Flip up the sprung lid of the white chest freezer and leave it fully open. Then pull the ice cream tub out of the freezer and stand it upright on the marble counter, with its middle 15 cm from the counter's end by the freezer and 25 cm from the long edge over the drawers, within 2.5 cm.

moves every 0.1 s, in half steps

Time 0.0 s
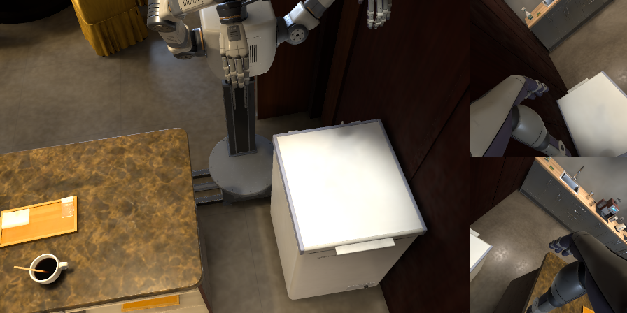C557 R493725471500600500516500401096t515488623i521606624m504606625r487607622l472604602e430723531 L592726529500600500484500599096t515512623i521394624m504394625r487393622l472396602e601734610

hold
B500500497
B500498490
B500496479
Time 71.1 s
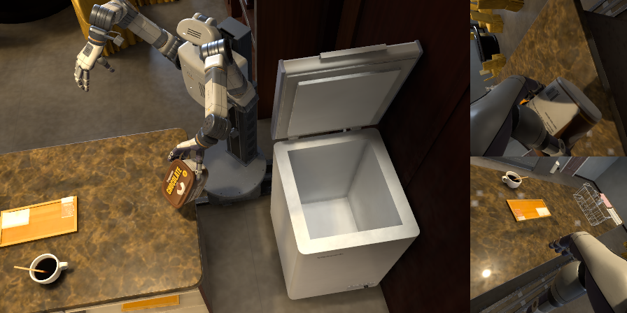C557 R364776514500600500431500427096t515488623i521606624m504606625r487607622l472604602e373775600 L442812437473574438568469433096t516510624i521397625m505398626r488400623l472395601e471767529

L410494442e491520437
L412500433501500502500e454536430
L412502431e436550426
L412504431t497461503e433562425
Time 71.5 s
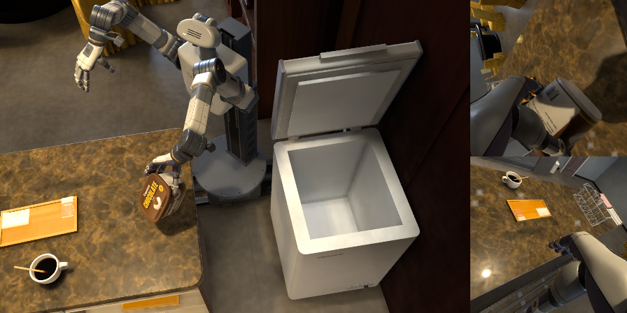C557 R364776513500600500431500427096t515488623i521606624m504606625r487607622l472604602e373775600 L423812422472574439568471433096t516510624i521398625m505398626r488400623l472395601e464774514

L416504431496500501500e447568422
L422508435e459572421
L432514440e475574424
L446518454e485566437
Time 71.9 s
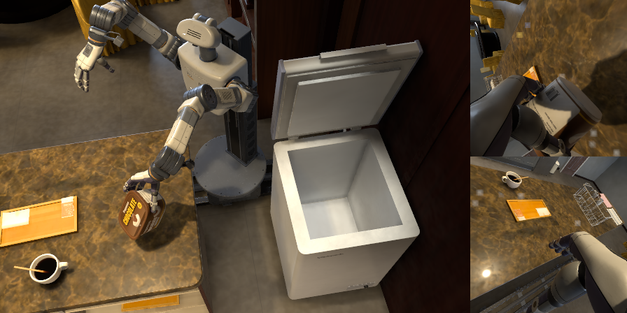C557 R364776513500600500431500427096t515488623i521606624m504606625r487607622l472604602e373775600 L407816409472574439568470433096t516510624i521398625m505398626r487400623l472395601e455789497

L465514470e491546459
L481506488e495524481
L493498498e500508494
hold
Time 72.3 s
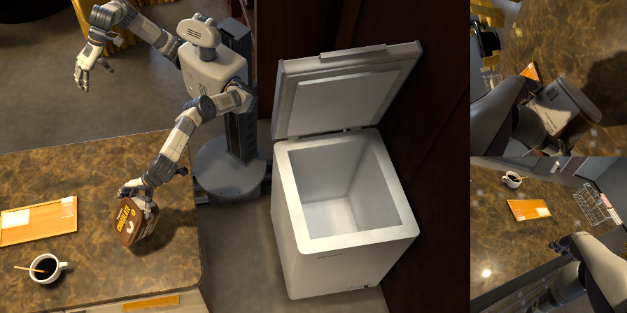C557 R364776513500600500431500427096t515488623i521606624m504606625r487607622l472604602e373775600 L403818406472574438568470433096t516510624i521398625m505398626r487401623l472395601e453796490

hold
L503494501499500503500
hold
Lt496461503i500522504r500507501
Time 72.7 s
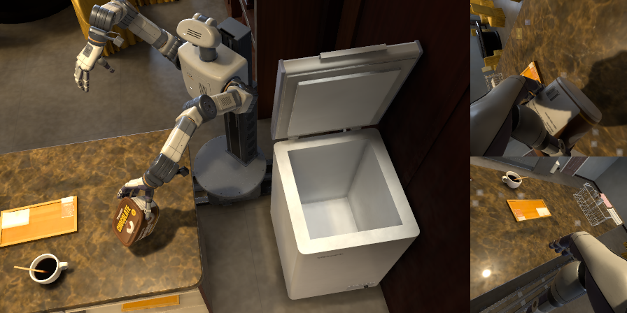C557 R364776513500600500431500427096t515488623i521606624m504606625r487607622l472604602e373775600 L404818405471573438569471434096t516510624i521398625m505398626r487400623l472395601e454796491

L499498503
L496502501498500501500
L490510497496500500500
L485518493496500500500
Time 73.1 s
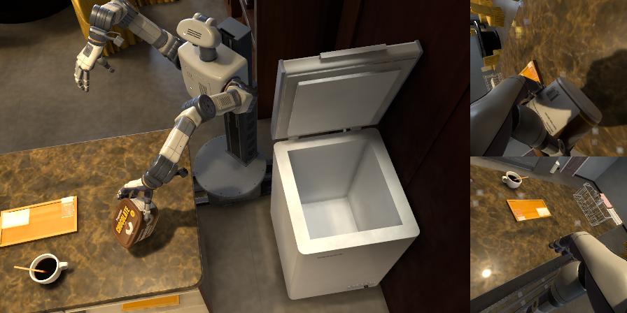C557 R364776513500600500431500427096t515488623i521606624m504606625r487607622l472604602e373775600 L403819405471572437569470434096t515510624i521398625m505398627r488401623l472395601e453796491

L485524495494500502500
L491526499493500505500
L503520507489500506500
L515516518488500509500
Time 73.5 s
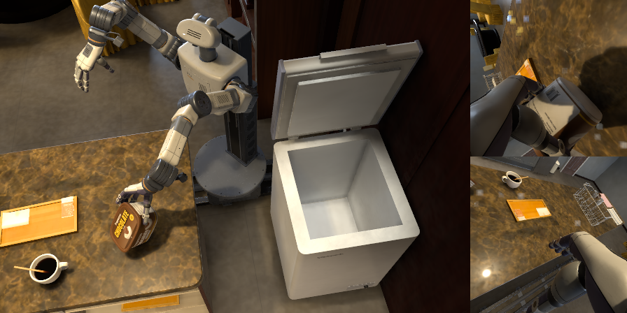C557 R364776513500600500431500427096t515488623i521606624m504606625r487607622l472604602e373775600 L401825404470569434569468435096t515510624i521398625m505398627r488401623l472395601e449795495

L527512526486500514500e505446558
L534514532485500516500e524438557
L534518532486500518500e538440550
L533520530486500518500e546448538
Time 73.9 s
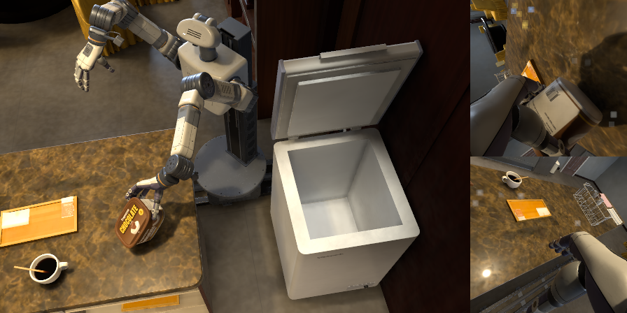C557 R364776514500600500431500427096t515488623i521606624m504606625r487607622l472604602e373775600 L406829409463557427573470439096t514510624i521398626m505399627r488401623l472395601e453783507

L530524527485500516500e549458526
L524526525486500514500e536470521
L521530522486500514500t500461503e521482516
L520532518488502513500e512490510
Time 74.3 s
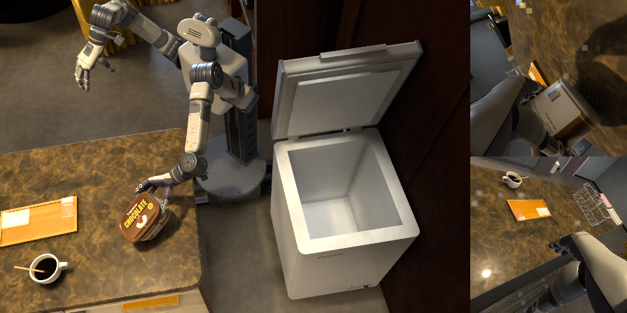C557 R364776514500600500431500427096t515488623i521606624m504606625r487607622l472604602e373775600 L412833415456542421577473443096t513511623i521399626m504399627r488401623l472395601e461776512

L518534514488500513500e508494503
L515534511490500512500e510496498
L512534508489500511500e508500493
L510530509491502510500t501460503i499519503m500513500r500507501e503504490
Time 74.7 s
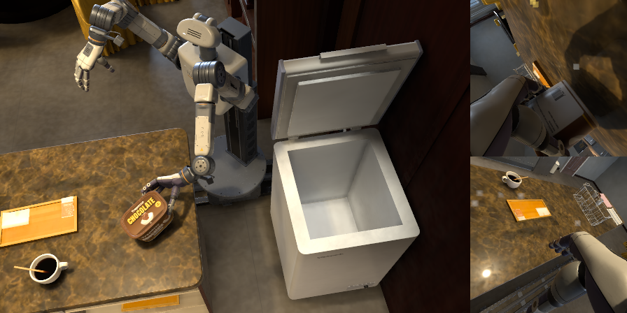C557 R364776514500600500431500427096t515488623i521606624m504606625r487607622l472604602e373775600 L415838418453531418580476445096t514511623i521400626m504399627r488401623l472395601e464775513

L510528509491502510500e498506490
L510524509491500510500e498506490
L507520508492500507500e496506491
L504514505495500504500
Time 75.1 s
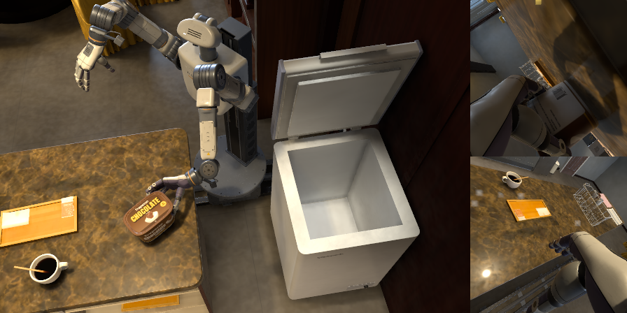C557 R364776514500600500431500427096t515488623i521606624m504606625r487607622l472604602e373775600 L418844420450521416581478446095t517510624i520400626m503399627r487401623l472395601e464776511

L501508502496500501500
hold
L498504501t497461503m502513501r501508501
hold
Lt496461503
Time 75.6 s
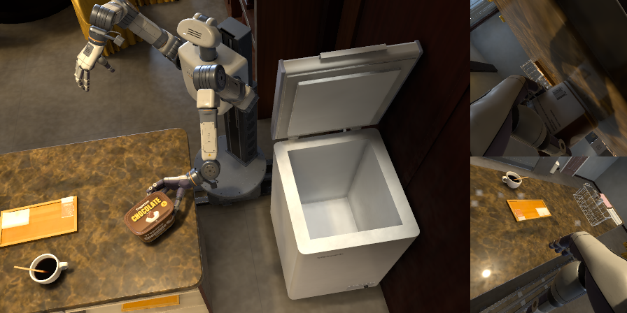C557 R364776514500600500431500427096t515488623i521606624m504606625r487607622l472604602e373775600 L418844420450520416582479447095t516510624i520401626m503400627r487401623l472395601e464776510

hold
L497504499
L498506501498500501500t495460503i501517503m502513500
L498508501
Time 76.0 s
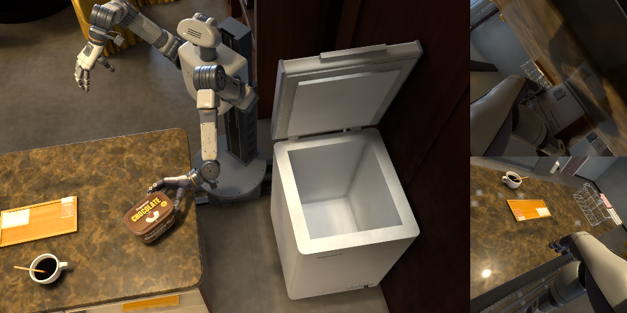C557 R364776514500600500431500427096t515488623i521606624m504606625r487607622l472604602e373775600 L418844420450518415582479447095t514511623i520402626m504400627r487401623l472395601e464776510

L498508501498502501500
L498508501e490506495
L497508499497500499500e489506498
hold
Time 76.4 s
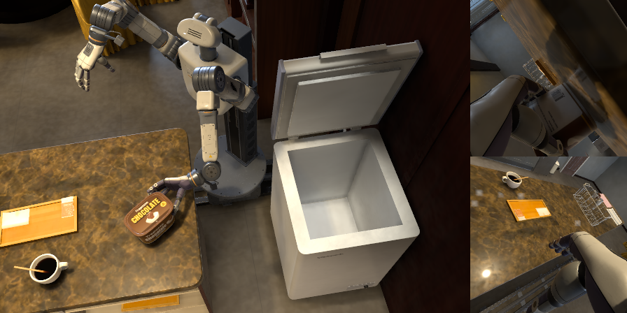C557 R364776514500600500431500427096t515488623i521606624m504606625r487607622l472604602e373774600 L418845420450517415582480447092t511510623i520403627m505402627r487403623l472395601e463777509

Lt501461503i501514502m501510500
hold
hold
Lt500481503i500507501m500505500r500503500
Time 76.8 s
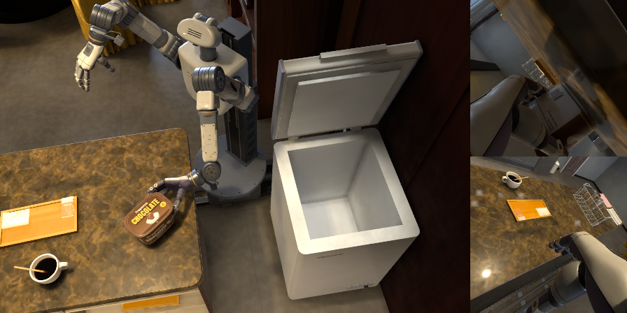C557 R364776514500600500431500427096t515488623i521606624m504606625r487607622l472604602e373775600 L418845420450517415582480447091t512508624i520402627m505402627r487403623l472395601e463777509

Lt499501499i500501500m500501500r500499500
Lt499503499i500498500m500498500r500497500l500498499
L497502499t498505499i500496499m500495500r500495500l500495497
Lt499509495i500488494m500487495r500487496l500490493
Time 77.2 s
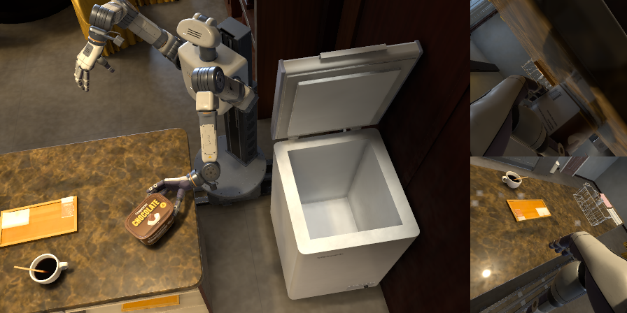C557 R364776514500600500431500427096t515488623i521606624m504606625r487607622l472604602e373775600 L417846420450517415582479447096t512513622i520399626m504398627r487399623l472391599e463777509

Lt500517490i501474485m500478488r500478488l498485486
Lt500523484i501475484m500478485r500477485
Lt502516487i501482487
Lt502507493m500490492r500489492
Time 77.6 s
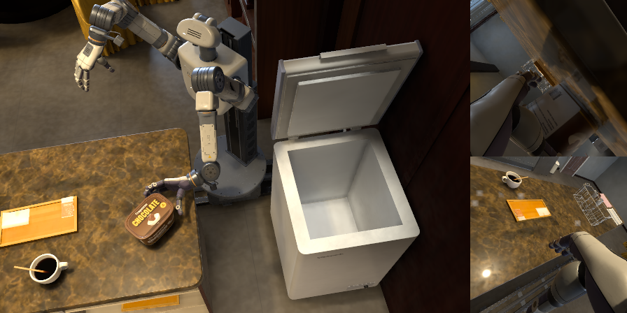C557 R364776514500600500431500427096t515488623i521606624m504606625r487607622l472604602e373775600 L417846420450517415582479447096t514536607i521372609m504374612r487374608l471380589e462777509

Lt501501498l499496496
Lt501500499
Ll499496495
Ll499497496
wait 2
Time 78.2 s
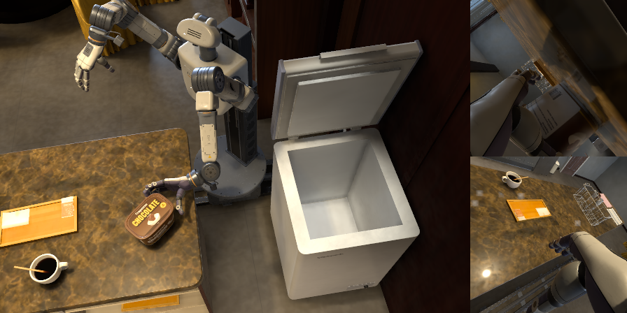C557 R364776514500600500431500427096t515488623i521606624m504606625r487607622l472604602e373775600 L418846420450517415582479447096t515536606i521370607m504370608r487370605l470377586e462777509

hold
L506498504
L512496510
L520492520
L530490529
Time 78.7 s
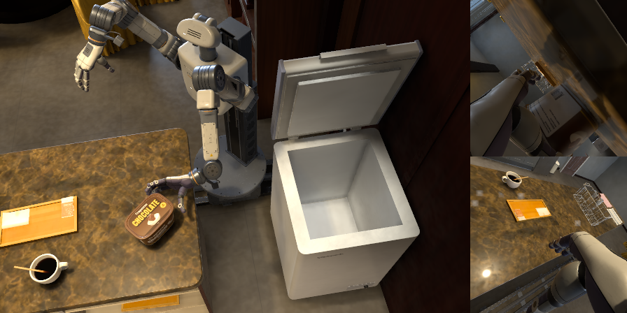C557 R364776514500600500431500427096t515488623i521606624m504606625r487607622l472604602e373775600 L419845421450517415582479447096t515536606i521370607m504370608r487370605l470377585e464776510

L541488536
L548486542
L551484545
L553482550
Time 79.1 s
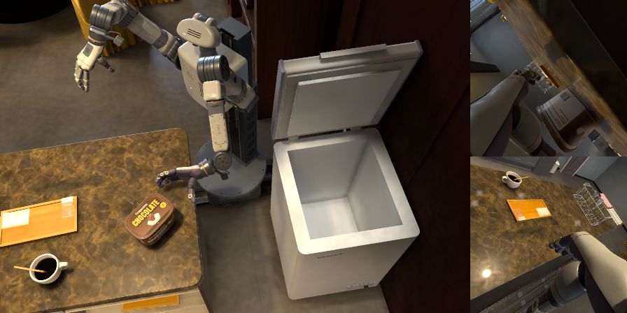C557 R364776514500600500431500427096t515488623i521606624m504606625r487607622l472604602e373775600 L429842430450517415582479447096t515536606i521370607m504370608r487370605l470376585e468771517

L555482550
L552484547
L541488536e533484530
L526492522
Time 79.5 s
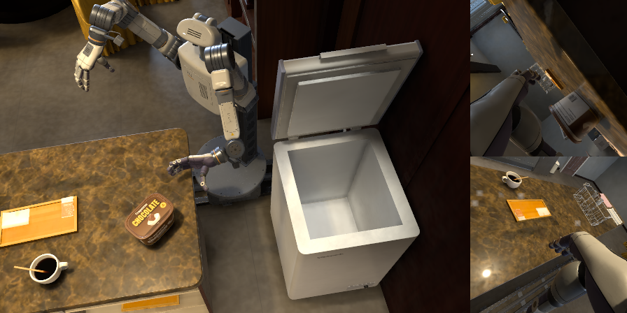C557 R364776514500600500431500427096t515488623i521606624m504606625r487607622l472604602e373775600 L440839440450517415582479447096t515536606i521370607m504370608r487370605l470376585e474767525

L512496510
L503500503
hold
hold
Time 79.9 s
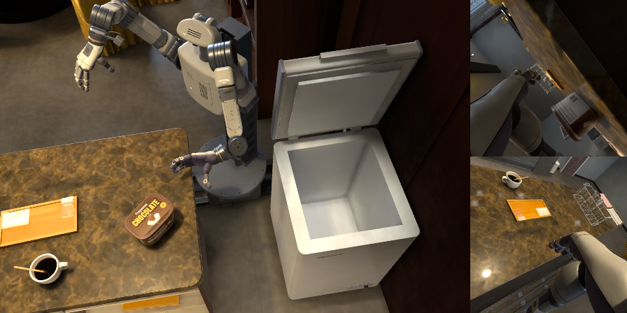C557 R364776514500600500431500427096t515488623i521606624m504606625r487607622l472604602e373775600 L442838442450517415582479447096t515536606i521370607m504370608r487370605l470376585e476766527

hold
hold
hold
hold
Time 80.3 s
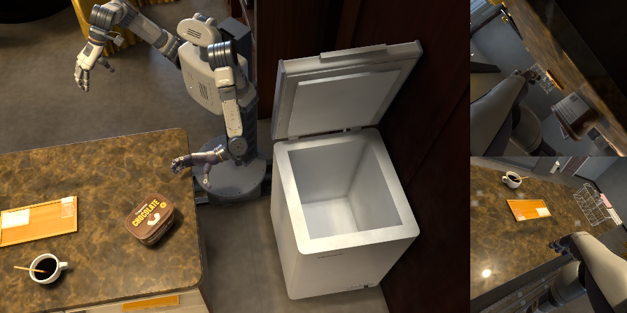C557 R364776514500600500431500427096t515488623i521606624m504606625r487607622l472604602e373775600 L442838442450517415582479447096t515536606i521370607m504370608r487370605l470376585e476766527

hold
hold
hold
hold
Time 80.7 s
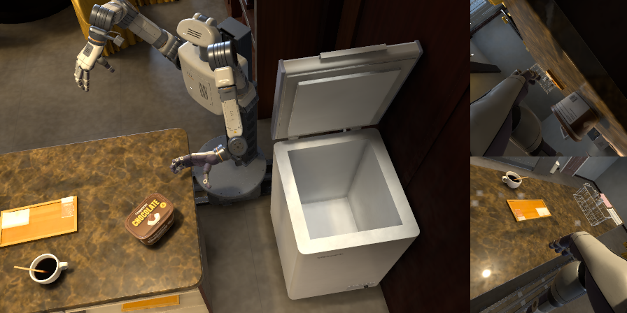C557 R364776514500600500431500427096t515488623i521606624m504606625r487607622l472604602e373775600 L442838441450517415582479447096t515536606i521370607m504370608r487370605l470376584e476766527

done
